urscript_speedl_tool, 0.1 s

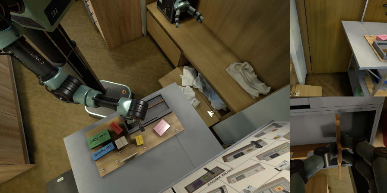R -87 756 205, -18 98 13, -87 -10 -49, 0, tips 0 -8 145, 12 8 146, -12 8 146. L 226 573 703, 31 20 -93, -94 -6 -33, 126, tips 0 75 145, 12 -74 147, -12 -74 147. Base. Camera 830, -3 91 40, 100 4 0

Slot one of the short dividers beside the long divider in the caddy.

speedl(in_tool([0.000, 0.000, 0.000, 0.00, 0.00, 0.00]), a=5) # right
rq_move(255) # right
set_thumb([0.000, 0.000, 0.000]) # right
set_index([0.000, 0.000, 0.000]) # right
set_middle([0.000, 0.000, 0.000]) # right
speedl(in_tool([0.000, 0.000, 0.000, 0.00, 0.00, 0.00]), a=5) # left
rq_move(0) # left
set_thumb([0.000, 0.000, 0.000]) # left
set_index([0.000, 0.000, 0.000]) # left
set_middle([0.000, 0.000, 0.000]) # left
set_base([0.000, 0.000, 0.00])
